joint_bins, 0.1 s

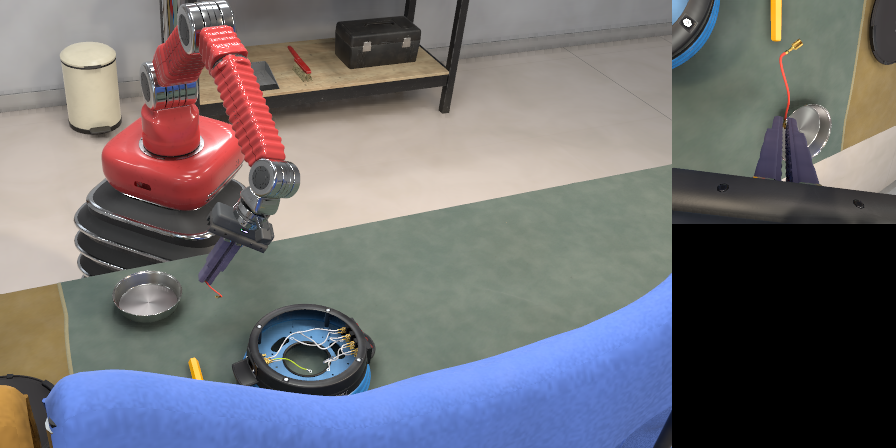R joints 41 42 78 -29 73 -151, 410 -502 138, -42 -25 -87, -74 -47 49, 5. Camera 1057 -1625 1220, -26 77 -59, 93 37 8

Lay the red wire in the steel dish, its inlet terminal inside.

129 122 141 119 120 124 11
